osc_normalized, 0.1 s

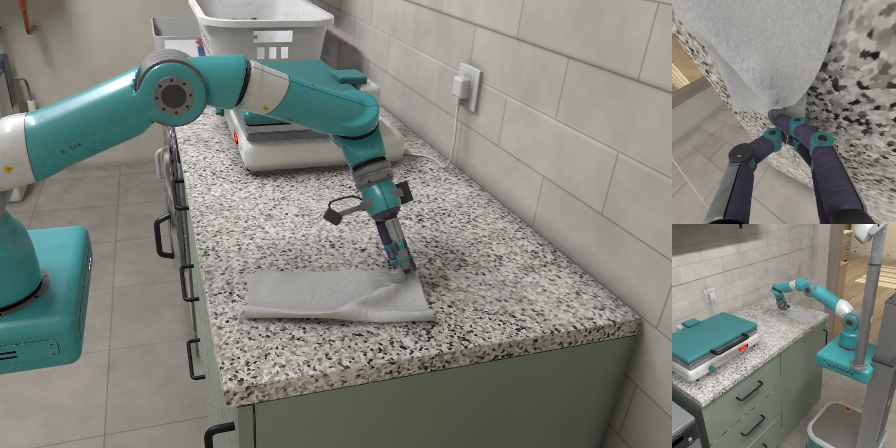R 635 -128 295, 21 -56 -80, 24 82 -51, 0, tips 0 0 121, 10 -2 122, -10 1 123. Camera 308 -814 747, 27 85 -46, 96 -28 4

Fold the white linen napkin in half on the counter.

[-0.024, 0.003, -0.007, -0.004, 0.039, 0.013, 0.99, 0.000, 0.000, 0.000, 0.000, 0.000, 0.000, 0.000, 0.000, 0.000]
